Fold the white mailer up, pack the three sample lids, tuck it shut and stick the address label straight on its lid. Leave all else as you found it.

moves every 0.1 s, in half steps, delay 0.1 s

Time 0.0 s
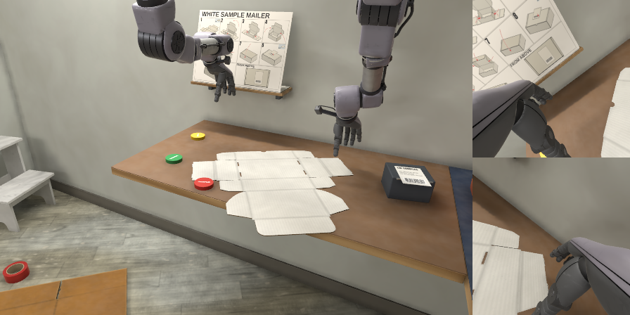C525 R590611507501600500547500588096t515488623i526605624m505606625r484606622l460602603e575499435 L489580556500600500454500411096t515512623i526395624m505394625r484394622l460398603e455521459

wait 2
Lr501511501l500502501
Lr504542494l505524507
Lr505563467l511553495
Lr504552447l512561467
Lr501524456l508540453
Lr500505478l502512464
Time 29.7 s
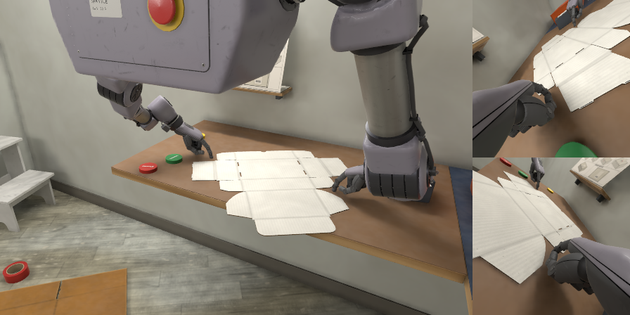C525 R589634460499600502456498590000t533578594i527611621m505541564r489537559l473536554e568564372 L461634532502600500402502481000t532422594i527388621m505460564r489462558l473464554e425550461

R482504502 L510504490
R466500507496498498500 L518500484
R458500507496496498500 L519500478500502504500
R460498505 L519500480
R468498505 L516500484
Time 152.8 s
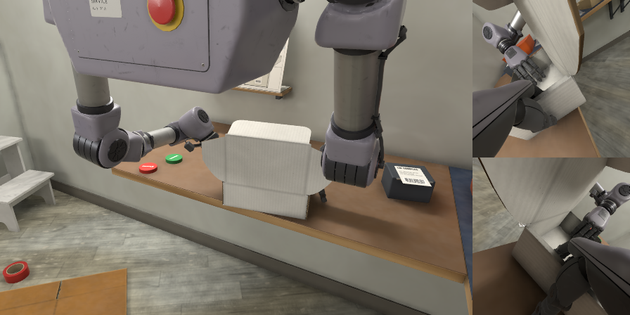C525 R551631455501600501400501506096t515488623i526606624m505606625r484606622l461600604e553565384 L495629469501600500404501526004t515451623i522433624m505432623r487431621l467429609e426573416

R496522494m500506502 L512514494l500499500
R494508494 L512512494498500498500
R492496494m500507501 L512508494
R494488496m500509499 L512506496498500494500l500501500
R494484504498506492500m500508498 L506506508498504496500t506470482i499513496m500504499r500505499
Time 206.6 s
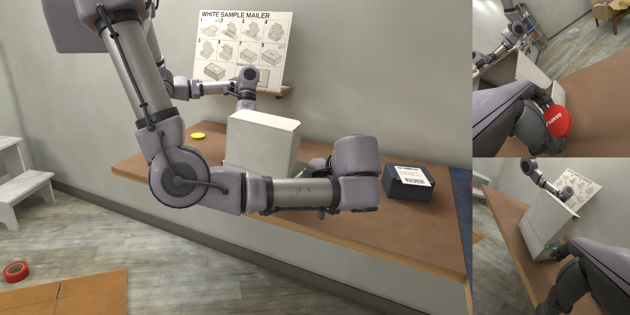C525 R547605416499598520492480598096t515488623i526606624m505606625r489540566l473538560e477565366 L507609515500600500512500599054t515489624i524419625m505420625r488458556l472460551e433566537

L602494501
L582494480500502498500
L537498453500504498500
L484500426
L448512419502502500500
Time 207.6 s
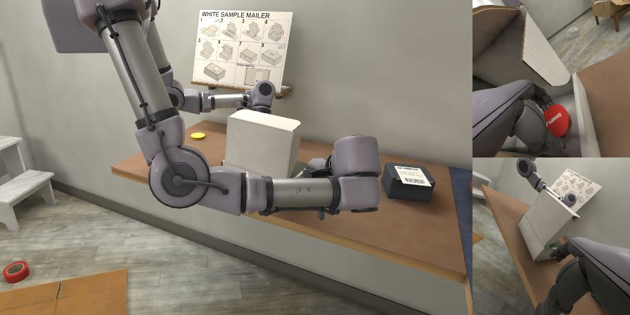C525 R547605416498598521492479598096t515488623i526606624m505606625r489540566l473538560e478565366 L515619495500600500515500599054t515489624i524419625m505420625r488458556l472460551e445571517

L473550465
L479544473
L488534482
L496518492
hold
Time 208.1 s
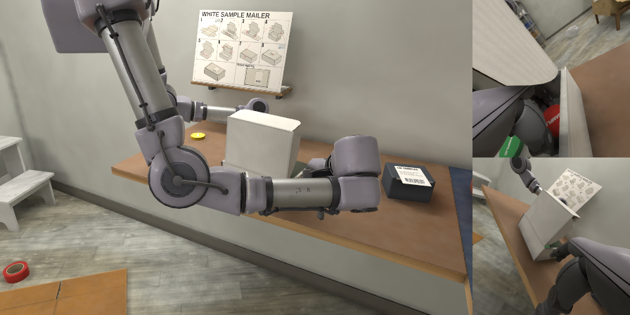C525 R547605416498598521492479598096t515488623i526606624m505606625r489540566l473538560e478565366 L510631488500600500515500599054t515489624i524419625m505420625r488458556l472460551e440573511

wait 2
Lt501489499i500506499m500505499r500499500
Lt501500500i500500501m500501500r500500499
Lt500501500i500499500m500499500r500501500
Li500499500r500501500
Lt499500500i500499500m500499500
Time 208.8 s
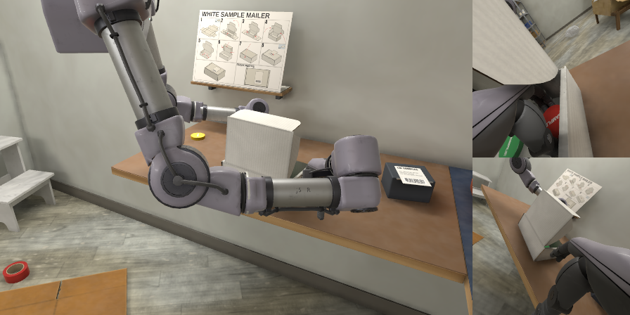C525 R547605416498598521492479598096t515488623i526606624m505606625r489540566l473538560e478565366 L510631488500600500515500599057t515492624i524418626m505419625r488458556l472460551e440573511

Li500498500m500499500
Lt500504500i501494500m500494500r500500501
Lt501508500i501490500m500491500r500501505l500501504
Lt501506500i501490499r500501505l501502505
Lt500502500i500496500r500501506l501502506
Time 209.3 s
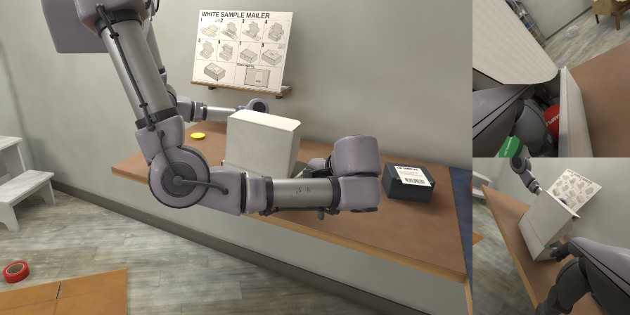C525 R547605416498598521492479598096t515488623i526606624m505606625r489540566l473538560e478565366 L510631488500600500515500599067t515495624i524412626m505414625r488459557l472461552e440573511

Li500501500r500500505l500501504
Lt500499500r500500505l500500503
L506486510
L517460526
L527436539
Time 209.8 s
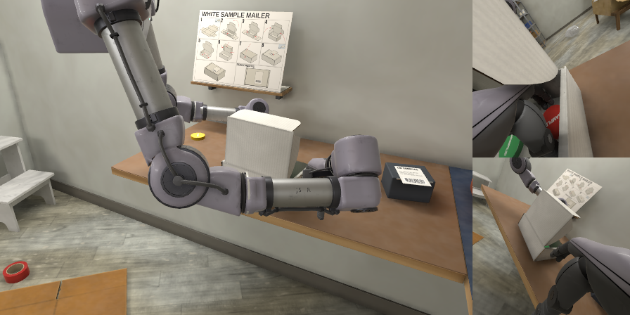C525 R547605416498598521492479598096t515488623i526606624m505606625r489540566l473538560e478565366 L510630488500600500515500599072t515497624i525409625m505410625r489460566l473463559e440573511

L531420545
L525416547500498500500
L511422554500492502500
L490444568500482502500
L468474585500474502500
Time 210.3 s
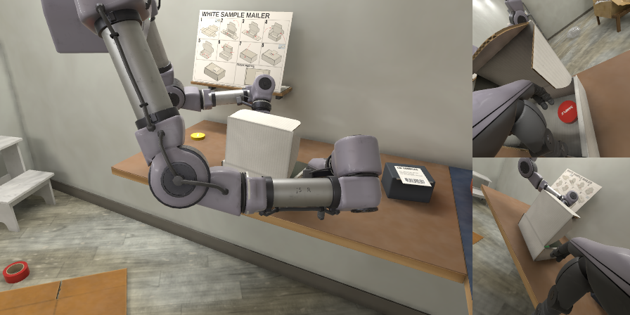C525 R547605416499598521492479597096t515488623i526606624m505606625r489540566l473538560e478565366 L516613498501600500514500599072t515497624i524409625m505410625r489460566l473462559e445570522

L450496593500470500500
L438504594500468500500
L434504590500470500500
L432504588500470500500
L432502588500470500500
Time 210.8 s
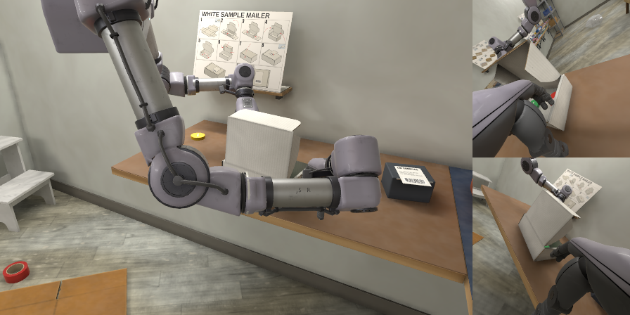C525 R547605416498598521492479597096t515488623i526606624m505606625r489540566l473538560e478565366 L504608522500600500488500599072t515497624i524409625m505409625r489460566l473462559e427562545

L432502588500470500500
L434504586500472500500
L432504588500470500500
L432506586502472500500
L432512588502470500500
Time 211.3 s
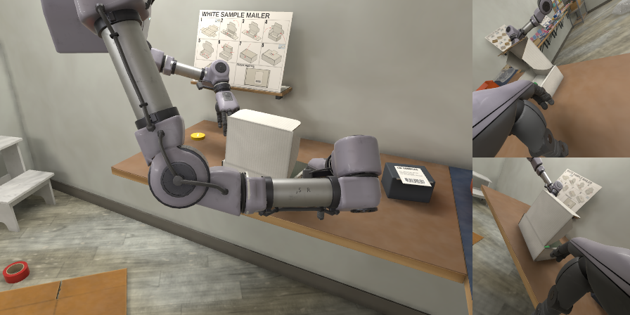C525 R547605416498598521492479597096t515488623i526606624m505606625r489540566l473538560e478565366 L487608544500600499462501593072t515497624i524409625m505409625r489460566l473462559e406539566

L436520588500470500500
L438528588500470500500
L440534588500470500500
L442534583500472500500
L440536586502470498500
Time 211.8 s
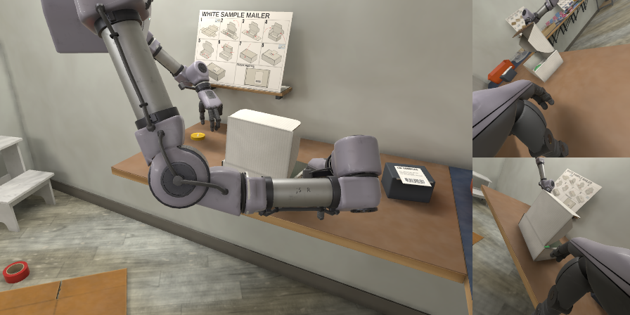C525 R547605416498598521492479597096t515488623i526606624m505606625r489540566l473538560e478565366 L471613567500600500439500580072t515497624i524409625m505409625r489460566l473462559e398518576

L440536586502470500500
L452530567502476500500
L477514533
hold
L502500498500500500500
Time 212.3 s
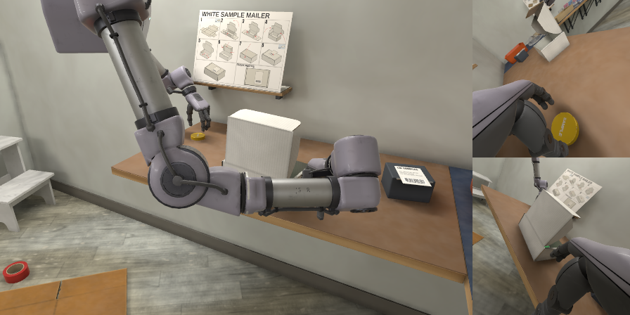C525 R547605416498598521492479597096t515488623i526606624m505606625r489540566l473538560e478565366 L459621584500600500424500565072t515497624i524409625m505409625r489460566l473462559e394518573

hold
L500514498t500503500i500497500m500497500
L500538498
L500554496
L500552496
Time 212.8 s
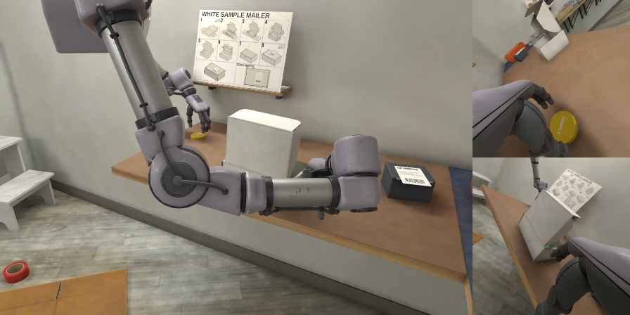C525 R547605416499598521492479598096t515488623i526606624m505606625r489540566l473538560e478565366 L459624584500600500424500565076t515499624i525407626m505407625r489460566l473462559e393524571

L500536500
L500516502
hold
L500500500
hold
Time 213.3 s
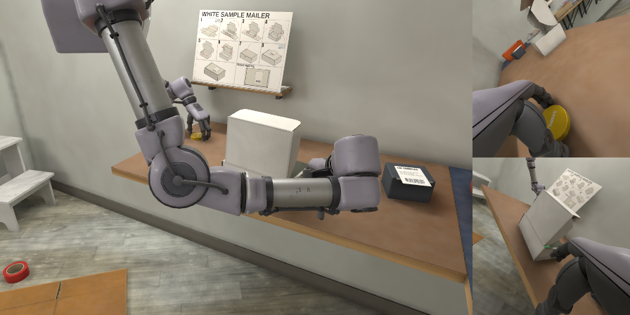C525 R547605416498598521492479598096t515488623i526606624m505606625r489540566l473538560e478565366 L459632584500600500424500565078t515500624i525407626m505407625r489460566l473462559e395534565

Lt500496500i500503500m500504500
Lt500494500i500504500m500505500
Li500505500m500505500
Lt500494500i500505500m500505500
Lt500495500i500505500m500505500
Lt500495500i500505500m500505500
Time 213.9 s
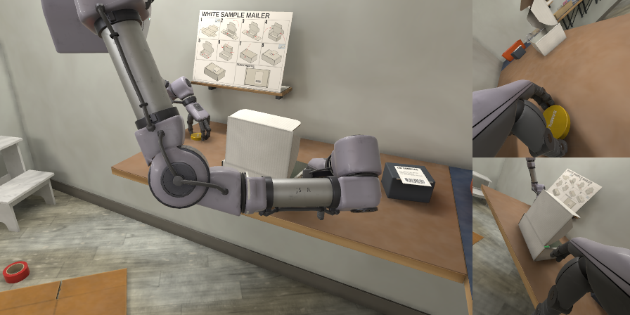C525 R547605416498598521492479598096t515488623i526606624m505606625r489540566l473538560e478565366 L459632584500600500424500565067t515494624i524412625m505411625r489460566l473462559e395534565

Lt500495500i500505500m500505500
Lt500495500i500505500m500505500
Lt500501500i500505500m500500501
Lt500496500i500502500m500501500
Lt501487499i500504499m500505499r500500498l500500498
Lt501478497i500507499m500508498r500500497
